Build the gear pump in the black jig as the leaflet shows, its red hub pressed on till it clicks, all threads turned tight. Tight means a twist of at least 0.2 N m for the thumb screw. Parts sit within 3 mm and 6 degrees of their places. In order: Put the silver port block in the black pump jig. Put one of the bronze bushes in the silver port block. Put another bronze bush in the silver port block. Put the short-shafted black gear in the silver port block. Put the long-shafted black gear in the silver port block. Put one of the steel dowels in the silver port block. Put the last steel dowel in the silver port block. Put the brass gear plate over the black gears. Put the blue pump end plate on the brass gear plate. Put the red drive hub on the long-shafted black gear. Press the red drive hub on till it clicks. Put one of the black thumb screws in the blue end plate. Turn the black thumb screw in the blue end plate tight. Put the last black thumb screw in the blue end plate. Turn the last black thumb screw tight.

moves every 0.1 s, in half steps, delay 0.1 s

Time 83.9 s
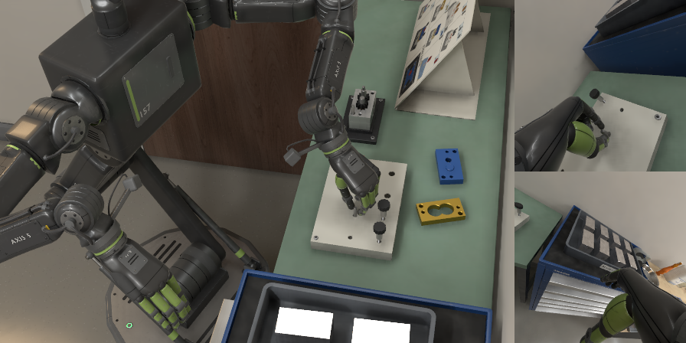C547 R435772429500600500583500444096t515488623i521606624m504606625r487607622l472604602e343751444 L526812504502600499429502570001t515465623i516440624m506457573r490460565l479461559e523746596

Ll500500501
Lt500499501i500501501
Li500501500
Lt501494498i501506498m500500499r500500499l500500499
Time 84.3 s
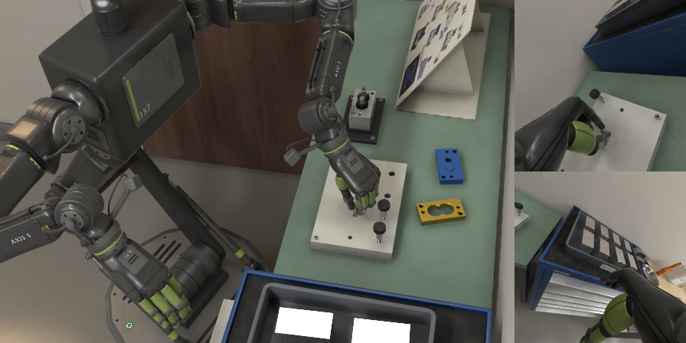C547 R435772429500600500583500444096t515488623i521606624m504606625r487607622l472604602e343751444 L526812504502600499429502570000t515463625i516441625m506457574r490460566l479461560e523746596

Lt501490497i502510497m500500497r500500497l501500497
Lt501489496i502510496
Lm500500497r500500497l501499497
Lm500500497r500500497l501500497
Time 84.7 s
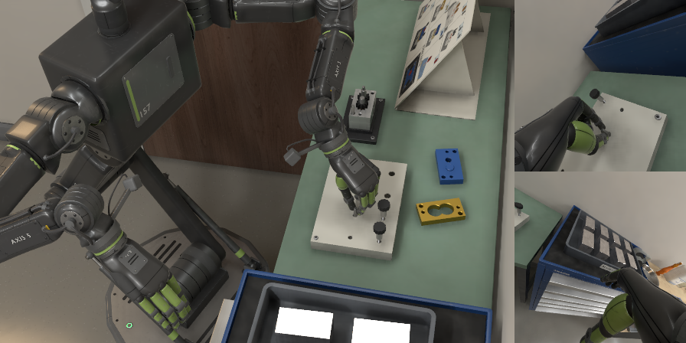C547 R435772429500600500583500444096t515488623i521606624m504606625r487607622l472604602e343751444 L526812504502600499429502570000t515461624i517443625m507456571r490460563l479461557e523746596

Lm500500497l500500498
Lm500500497r500500497l500500498
hold
L498496502m500500497r500499497l500499498
L498484502
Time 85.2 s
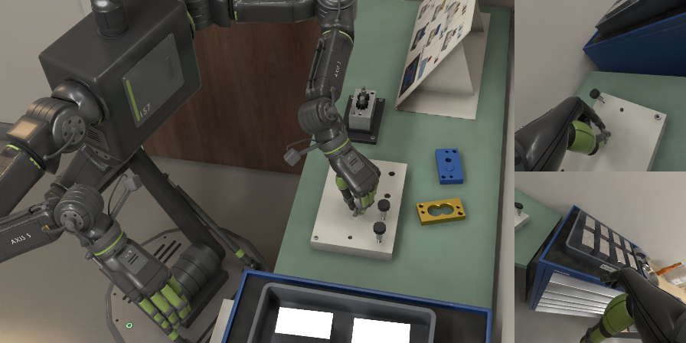C547 R435772429500600500583500444096t515488623i521606624m504606625r487607622l472604602e343751444 L526812504502600499429502570000t515461624i517443625m507456567r490460559l479460554e523746596

L500470502m500500497r500499498l500499498
L500458504e500474502
L500452510e500470508
L506452538m500499499r499499499l500499499e500470534
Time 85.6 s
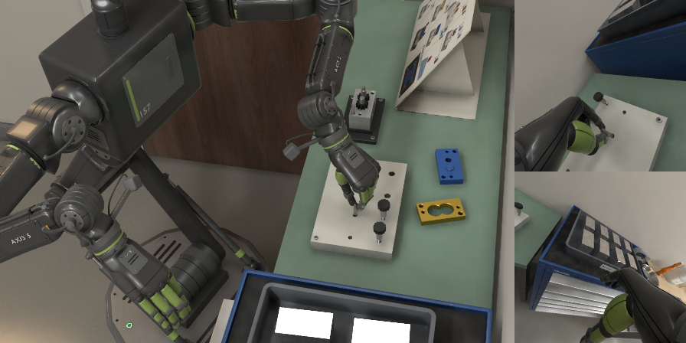C547 R435772429500600500583500444096t515488623i521606624m504606625r487607622l472604602e344752444 L526804504502600499429503570000t515461624i517443625m507456564r490459557l478459551e523741597

L511458572
L516468595
L519472603
L519482607
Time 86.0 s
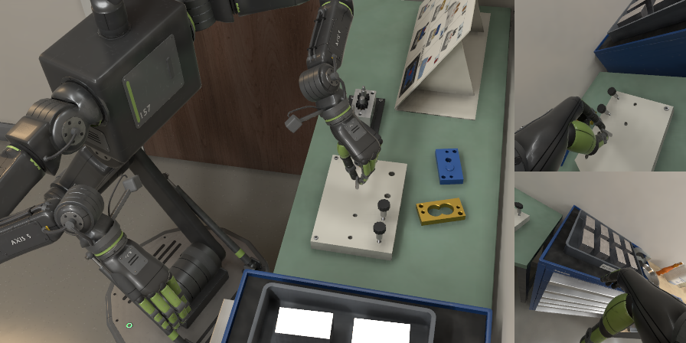C547 R435772429500600500583500444096t515488623i521606624m504606625r487607622l472604602e343751444 L529797519502600498429503570000t515461624i517443625m507455563r490458556l478458551e522738617

L519482605e471496603
L519482603e463496602
L519482605e453502604
Re502504500 L519482607e444506599
